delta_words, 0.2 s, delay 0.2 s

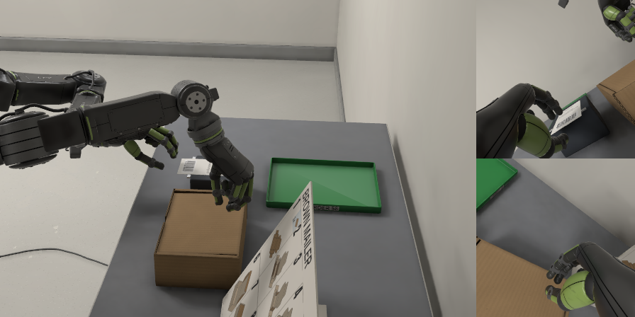R -19 730 1229, -21 98 4, 96 21 -21, 8, tips 15 35 124, 23 59 126, 6 58 125, -10 40 66, -22 39 60. L -161 778 1499, 74 67 -7, -67 74 6, 30, tips 15 -24 124, 24 -69 125, 6 -70 126, -10 -40 66, -22 -39 60. Base. Camera 1723, 0 46 89, 100 -1 0

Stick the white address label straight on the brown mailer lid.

R near 1 tipaway 0 close 1t500500500i500500500m500501500r500500500l500500500 L right 3 up 1 away 6 tipaway 0 close 1t500500500i500500500m500500500r500500500l500499499 B500500500
